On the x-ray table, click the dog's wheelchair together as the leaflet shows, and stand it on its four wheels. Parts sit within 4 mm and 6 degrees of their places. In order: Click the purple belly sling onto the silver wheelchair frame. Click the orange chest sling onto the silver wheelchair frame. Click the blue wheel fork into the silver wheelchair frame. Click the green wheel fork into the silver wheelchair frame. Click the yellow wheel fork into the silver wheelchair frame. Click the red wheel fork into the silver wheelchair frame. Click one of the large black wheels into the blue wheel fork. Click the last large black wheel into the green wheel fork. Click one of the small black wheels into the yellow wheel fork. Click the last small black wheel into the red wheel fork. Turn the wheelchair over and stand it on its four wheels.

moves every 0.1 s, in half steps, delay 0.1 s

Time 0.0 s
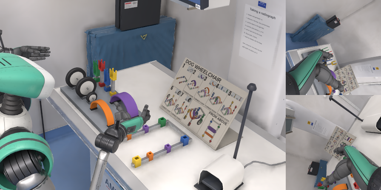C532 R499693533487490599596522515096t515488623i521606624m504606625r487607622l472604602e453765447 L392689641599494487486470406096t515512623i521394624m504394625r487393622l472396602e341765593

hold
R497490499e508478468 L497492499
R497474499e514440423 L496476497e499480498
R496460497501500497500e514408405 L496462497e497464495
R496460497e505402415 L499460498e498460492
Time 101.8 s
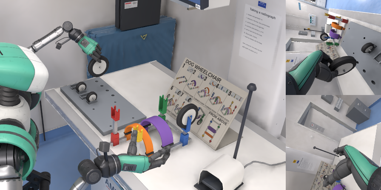C532 R515685471544490589589521459096t515488623i521606624m504606625r487607622l472604602e420743405 L459710665550579535443499582006t516467624i515438625m507455563r490458556l478458551e358704636

L592482447
L593482448
L591480449
L590480448499502498500
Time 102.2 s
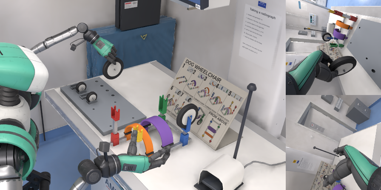C532 R515685471544490589589521459096t515488623i521606624m504606625r487607622l472604602e420743405 L478707654550579535443499582006t516467624i515438625m507455563r490458556l478458551e370696639

L592480447
L592480447
L591480449e574458493
L591480449e576454488
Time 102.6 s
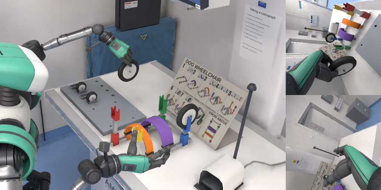C532 R515685471544490589589521459096t515488623i521606624m504606625r487607622l472604602e420743405 L495703645551579534444500583006t515467624i515438625m507455563r490458556l478458551e382690640

L590480448
L588484444
L588482440
L583486435
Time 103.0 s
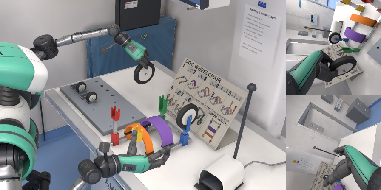C532 R515685471544490589589521459096t515488623i521606624m504606625r487607622l472604602e420743405 L517700632551579535444500583006t515467624i515438625m507455563r490458556l478458551e403680635

L576490430500500500500e571472463
L563498428e560474464
L551506431
L537514447
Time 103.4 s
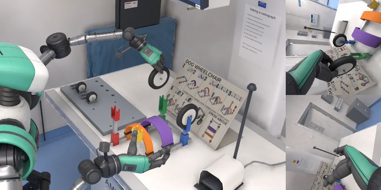C532 R515685471544490589589521459096t515488623i521606624m504606625r487607622l472604602e420743405 L532699617550579534444499583006t515467624i515438625m507455563r490458556l478458551e417675628

L523518467
L510510485
L502504495
hold
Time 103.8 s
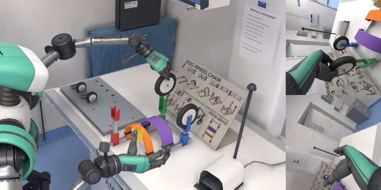C532 R515685471544490589589521459096t515488623i521606624m504606625r487607622l472604602e420743405 L537702611551579535444499583006t515467624i515438625m507455563r490458556l478458551e420675626

hold
L496500497501504497500
L494504497500504496500
L495520498
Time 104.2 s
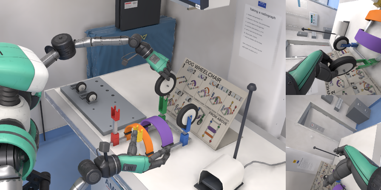C532 R515685471544490589589521459096t515488623i521606624m504606625r487607622l472604602e420743405 L537702611552578534445500584006t515467624i515438625m507455563r490458556l478458551e419676627

L497534499
L500542500
L500542500
L498542501
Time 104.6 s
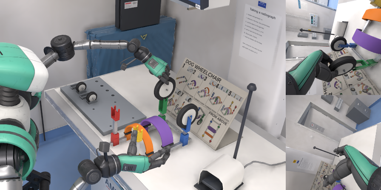C532 R515685471544490589589521459096t515488623i521606624m504606625r487607622l472604602e420743405 L536709611553578534446501584006t515467624i515438625m507455563r490458556l478458551e418679628

L498542501e497510506
L498530501e497506504
L499518498e497504502
L499516498e497504502
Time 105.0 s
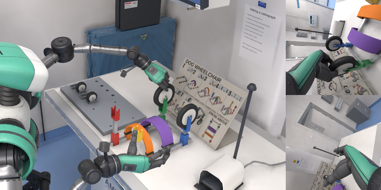C532 R515685471544490589589521459096t515488623i521606624m504606625r487607622l472604602e420743405 L536717611553578534446501584006t515467624i515438625m507455563r490458556l478458551e417681629

L500512500e498502501
L498506501
hold
hold
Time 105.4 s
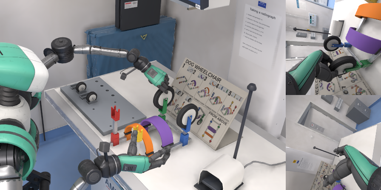C532 R515685471544490589589521459096t515488623i521606624m504606625r487607622l472604602e420743405 L536719611553578534446501584006t516467624i515438625m507455563r490458556l478458551e417682629

hold
L499504498t502473489i505528487m500501501r500499500l500500501
L499512498t504463482i508537480
L498518501500498500500t504463481i507537479
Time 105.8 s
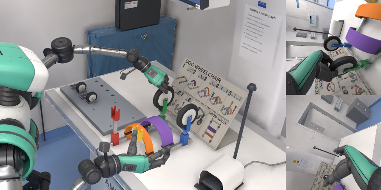C532 R515685471544490589589521459096t515488623i521606624m504606625r487607622l472604602e420743405 L536720611553578534446501584005t515467624i516438625m507455563r490457556l478458551e417682629

L498520501t505462480i508538478m499500499l501500500
L496524500500496500500
L495532503501496502500
L496540505
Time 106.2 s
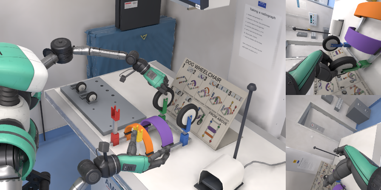C532 R515685471544490589589521459096t515488623i521606624m504606625r487607622l472604602e420743405 L535721610554577535444502583004t513466624i515438625m506455563r490457556l478458551e416682630

L498548505t507462480i508538479
L498556508
L498560508
hold
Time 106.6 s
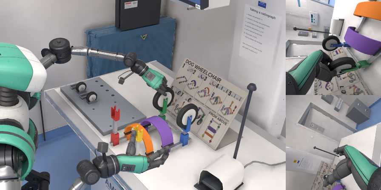C532 R514685471544490589589521459096t515488623i521606624m504606625r487607622l472604602e420743405 L535722610555576535443503582003t510464623i515436625m506455562r490457556l478458551e415683631

L500556509
L502536508
L504516507e510492494
L506512506
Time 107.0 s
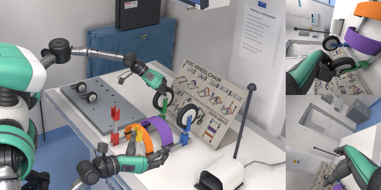C532 R514685471544490589589521459096t515488623i521606624m504606625r487607622l472604602e420743405 L535722610554576535443503582003t510464623i515436625m506455562r490457556l478458551e416683630

hold
hold
hold
L502512503t506472487i506531486
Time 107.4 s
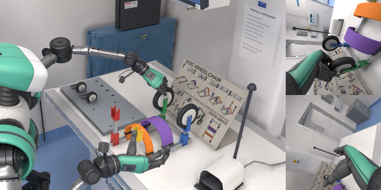C532 R515685471544490589589521459096t515488623i521606624m504606625r487607622l472604602e420743405 L535722610553577535444501583003t512464623i515436625m506455562r490457556l478458551e416682630

L501510502t502490497i502511497
L503506501t500501500i500499500
L502502499t500501500i500499500
L501500497t500501500i500498500
L500492496t500501500i500498500
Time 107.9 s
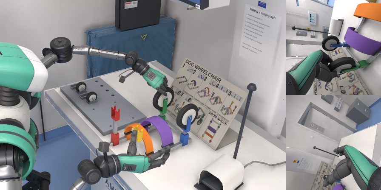C532 R515685471544490589589521459096t515488623i521606624m504606625r487607622l472604602e420743405 L535722610552578535443501582007t511467623i515434625m506455562r490457556l478458551e416682630

L489472492t501506500i500495500m500500502r500501501l500501501
L475450489499500498500t503513500i500492500m500501506r500502504
L449446494i500494500m500502507r500501503l501502503
L428460506499500498500t502506501i500498500m500501507r500501507l501502506
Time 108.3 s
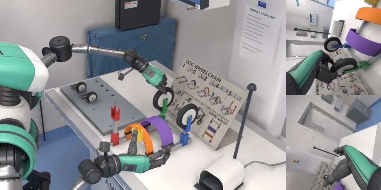C532 R515685471544490589589521459096t515488623i521606624m504606625r487607622l472604602e420743405 L532715608553577535444501583020t513477624i515428625m506456567r490459559l478459552e411680632

L414488523m500500506r500501505
L408512535499500503500r500501504
L405526539r500500502l500500502
L405528539497500504500
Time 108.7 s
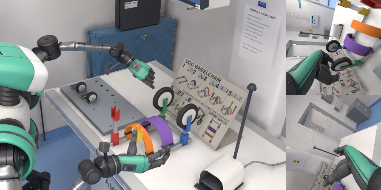C532 R515685471544490589589521459096t515488623i521606624m504606625r487607622l472604602e420743405 L516713612553577535443502582023t514480624i515427625m506457573r490460564l479461558e398683637

L403528540r500500501
L403528540498500505500
L403530540
L405530539e408552487
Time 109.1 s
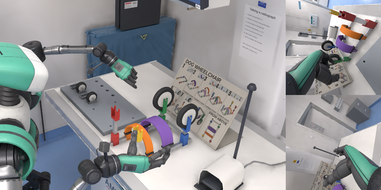C532 R515685471544490589589521459096t515488623i521606624m504606625r487607622l472604602e420743405 L493719621551579534443502582023t514480625i515427625m506457574r490460566l479461559e373695640

L405530539499500503500e411560481
L405528539e416560473
L403528540498500505500e417556466
L403528540
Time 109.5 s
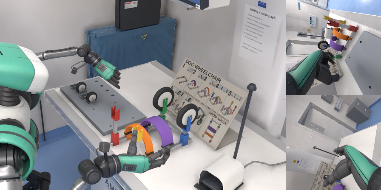C532 R515685471544490589589521459096t515488623i521606624m504606625r487607622l472604602e420743405 L473725629551579534443501582023t514480625i515427625m506457574r490460566l479461559e355708634

L403526540
L403530540498500505500
L403530540e439540447
L410532539e447538447
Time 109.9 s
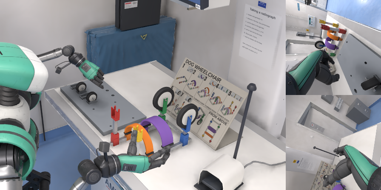C532 R515685471544490589589521459096t515488623i521606624m504606625r487607622l472604602e420743405 L453730637549581533443501582023t514480625i515427625m506457574r490460566l479461559e340717623

L431542541499502503500e463528459
L456552540e478516473
L485550531499500503500e492506490
L504538520e504502503
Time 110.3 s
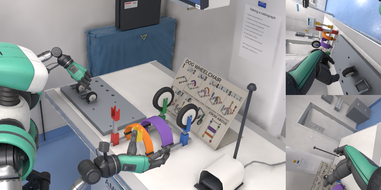C532 R515685471544490589589521459096t515488623i521606624m504606625r487607622l472604602e420743405 L441740644548581532444501583023t514480625i515427625m506457574r490460566l479461559e335721617

L509520509
hold
hold
hold
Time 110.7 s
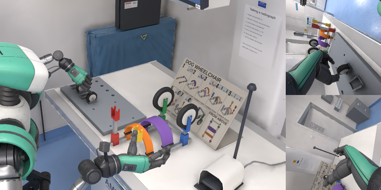C532 R515685471544490589589521459096t515488623i521606624m504606625r487607622l472604602e420743405 L442743646548582532444500583023t514480625i515427625m506457574r490460566l479461559e335721617

L510512506t501497500i500503500
L519526510501498502500t501491499i501508499
L521532513t500498500i500502500
L516530512
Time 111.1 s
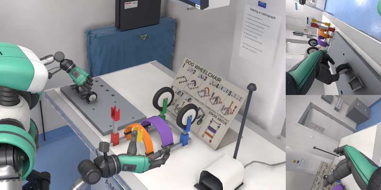C532 R515685471544490589589521459096t515488623i521606624m504606625r487607622l472604602e420743405 L444746647547582533443500582018t515476624i515430625m506457574r490460566l479461559e336721619

L509518509
L504504503t500501500
hold
hold
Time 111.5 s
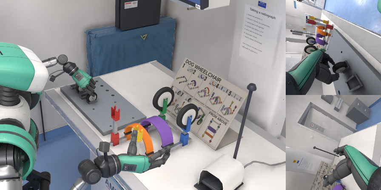C532 R515685471544490589589521459096t515488623i521606624m504606625r487607622l472604602e420743405 L446750649547582533443500582019t515477624i515429626m506457574r490460566l479461559e338720620

Lt500497500i500503500
Lt500495500i500505500
Lt500495500i500505500
L500500500t500495500i500505500
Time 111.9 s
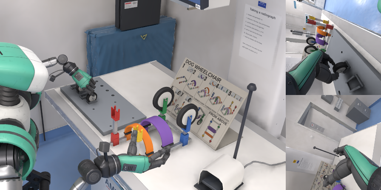C532 R515685471544490589589521459096t515488623i521606624m504606625r487607622l472604602e420743405 L446750649547582533443500582012t515473624i516433626m506457574r490460566l479461559e338720620

Lt500496500i500506500
Lt500496500i500506500
Lt500498500
Lt501493498i501507498
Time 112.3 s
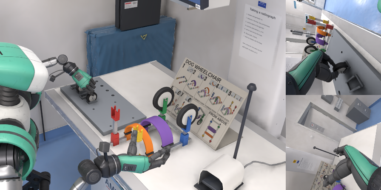C532 R515685471544490589589521459096t515488623i521606624m504606625r487607622l472604602e420743405 L446750649547582533443500582008t515470625i515438626m506457574r490460566l479461559e338720620

Lt501486496i502513495m500500497r500500497l500500498
Lt502481493i503518492l501500497
L500496500i503517493m500500497r500500497
L500482500t502481494i503518494m500500497r500500497l501499498
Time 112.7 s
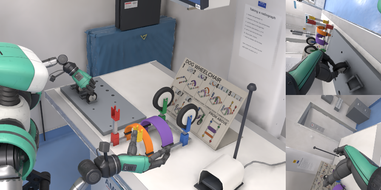C532 R515685471544490589589521459096t515488623i521606624m504606625r487607622l472604602e420743405 L446750649547582533443500582006t515468624i516439625m506457571r490460563l479461557e338720620

L500462500m500500497r500500497l500500498
L500440500m500500497r500500497l500500498e509498509
L500422496i503519493m500500497r500500497l500500498
L505410484
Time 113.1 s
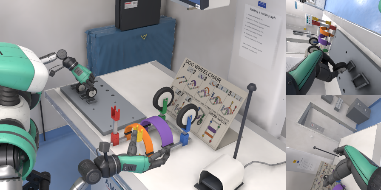C532 R515685471544490589589521459096t515488623i521606624m504606625r487607622l472604602e420743405 L446738649547582533443500582006t515468624i516439626m506456567r490460559l479460554e339719622

L512408468m500500497r500499498l500499498
L521424443
L529442420e519488517
L533452406m500499498r499499499l500499499e521490518
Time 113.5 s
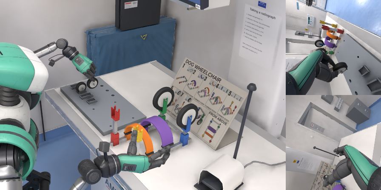C532 R515685471544490589589521459096t515488623i521606624m504606625r487607622l472604602e420743405 L450722638547582533443499582006t515468624i516439626m506456564r491459557l479459552e343715626

L534456405e526480522
L534456405e535472526
L534458405r500499499e543470528
L533456404e549462530
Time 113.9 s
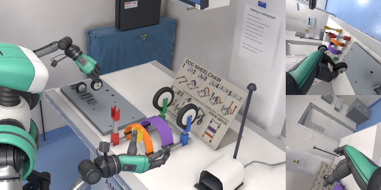C532 R515685471544490589589521459096t515488623i521606624m504606625r487607622l472604602e420743405 L457714620546582534443499582006t515468624i516439626m506455563r490458557l478459551e348711630

L533458404e560458530
L536460404
L540462404
L543468405
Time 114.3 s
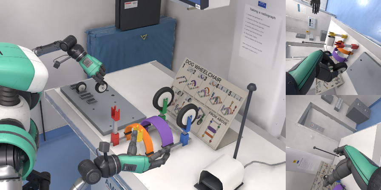C532 R515685471544490589589521459096t515488623i521606624m504606625r487607622l472604602e420743405 L465705598547582534443499582006t515468624i516439626m506455563r490458556l478459551e365699638

L545474404
L550480406
L555484405
L558492406e602436482
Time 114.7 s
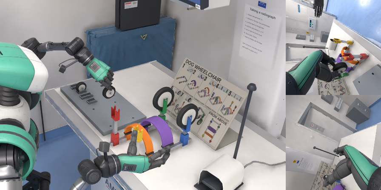C532 R515685471544490589589521459096t515488623i521606624m504606625r487607622l472604602e420743405 L476700578546582534443499582006t515468624i516439626m506455563r490458556l478459551e386685639

L559496408e601440471
L560498410e598444462
L560500411e596452454
L562498410e592454444
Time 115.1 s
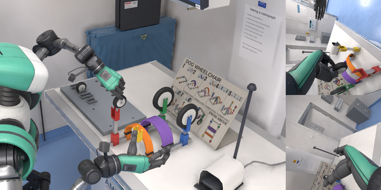C532 R515685471544490589589521459096t515488623i521606624m504606625r487607622l472604602e420743405 L489700559546582534443499582006t515468624i516439626m506455563r490458556l478459551e407673631

L562500410e587460438
L557506418
L551512428
L539516446
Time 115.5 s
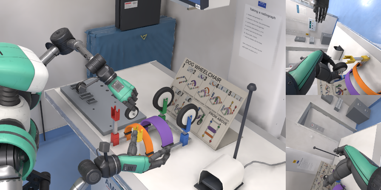C532 R515685471544490589589521459096t515488623i521606624m504606625r487607622l472604602e420743405 L501701541547582534443499582006t515468624i516439626m506455563r490458556l478459551e425666618

L525518468
L513510486
hold
hold
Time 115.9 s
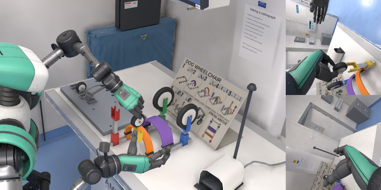C532 R515685471544490589589521459096t515488623i521606624m504606625r487607622l472604602e420743405 L505703536547582533443499582006t515468624i516439626m506455563r490458556l478459551e429666614

L499500503
hold
hold
hold
L499500503
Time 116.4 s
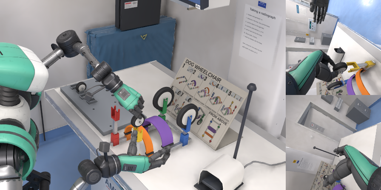C532 R515685471544490589589521459096t515488623i521606624m504606625r487607622l472604602e420743405 L505703536547582533443500582006t515468624i516439626m506455563r490458556l478459551e429666615

hold
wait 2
L502502499
L504506500499498498500
L503516501
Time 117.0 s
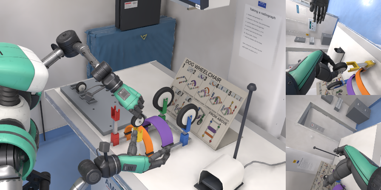C532 R515685471544490589589521459096t515488623i521606624m504606625r487607622l472604602e420743405 L505704537547582533443500582006t515468624i516439626m506455563r490458556l478459551e429667615

L500524500
L500530500
L500530500e501504502
L500524500
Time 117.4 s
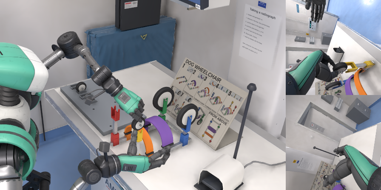C532 R515685471544490589589521459096t515488623i521606624m504606625r487607622l472604602e420743405 L505709537547582533442500581006t515468624i516439626m506455563r490458556l478459551e430669615

L500516500
L500516500
L500514500
hold
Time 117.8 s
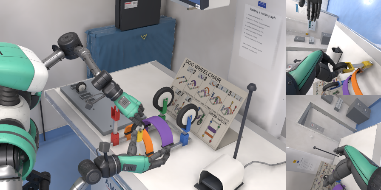C532 R515685471544490589589521459096t515488623i521606624m504606625r487607622l472604602e420743405 L505713537547581533442500582006t515468624i516439626m506455563r490458556l478459551e430670615

hold
hold
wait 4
L499504498t503472488i505528487m500500501r500499500
L499510498t505462481i508538479
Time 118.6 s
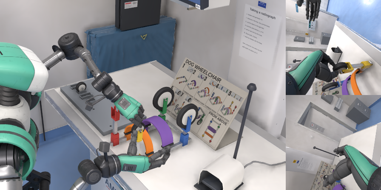C532 R515685471544490589589521459096t515488623i521606624m504606625r487607622l472604602e420743405 L505714537547581533442500582006t515468624i516439626m506455563r490458556l478459551e430670615

L498516501500498500500t505461480i508538478
L497520502500496500500t505461480i508539478
L497520502500496500500i508539477m500500499
L497528502501496502500
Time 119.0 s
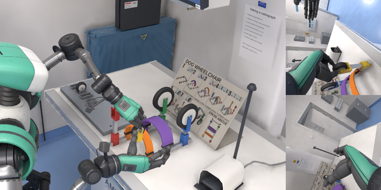C532 R515685471544490589589521459096t515488623i521606624m504606625r487607622l472604602e420743405 L505716536548581534441501581005t514467624i515439625m506455563r490457556l478459551e431671615

L497536504
L498542505500498504500
L498540505
L501534506
